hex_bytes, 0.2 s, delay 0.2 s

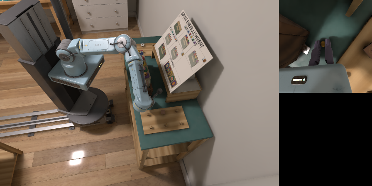R 118 854 505, 41 77 50, 77 0 -63, 13. Base. Camera 1670, 3 83 55, 100 -4 0

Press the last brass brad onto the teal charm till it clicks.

8937B66F57D980282CFFF800800800
